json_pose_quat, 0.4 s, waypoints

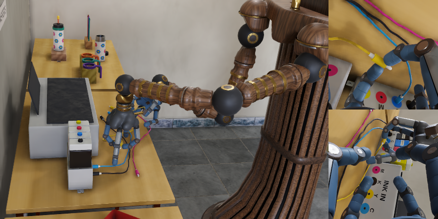R 686 -74 126, 57 77 -28, 68 -26 68, 65, tips 0 -42 178, 43 0 179, 0 43 178, -42 0 179. L 809 81 66, 2 0 -100, -91 42 -2, 9, tips 0 14 162, 121 0 175, 0 -14 163, -115 0 177. Base. Camera 1213 1594 959, -33 -85 -41, -94 32 9
{"right": {"position": [0.686, -0.074, 0.126], "rotation": [0.045, -0.519, -0.607, -0.600], "gripper": 0.065, "thumb": [0.000, -0.042, 0.178], "index": [0.043, 0.000, 0.179], "middle": [0.000, 0.043, 0.178], "ring": [-0.042, 0.000, 0.179]}, "left": {"position": [0.809, 0.081, 0.066], "rotation": [0.008, -0.540, 0.842, -0.006], "gripper": 0.009, "thumb": [0.000, 0.014, 0.162], "index": [0.121, 0.000, 0.175], "middle": [0.000, -0.014, 0.163], "ring": [-0.115, 0.000, 0.177]}, "base": [0.000, 0.000, 0.000]}

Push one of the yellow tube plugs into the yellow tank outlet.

{"right": {"position": [0.685, -0.074, 0.126], "gripper": 0.066, "index": [0.043, 0.000, 0.178], "ring": [-0.043, 0.000, 0.179]}, "left": {"position": [0.797, 0.075, 0.069], "rotation": [0.000, -0.461, 0.887, 0.002], "gripper": 0.000, "thumb": [0.000, 0.011, 0.159], "index": [0.120, 0.000, 0.176], "middle": [0.000, -0.006, 0.157], "ring": [-0.116, 0.000, 0.177]}}
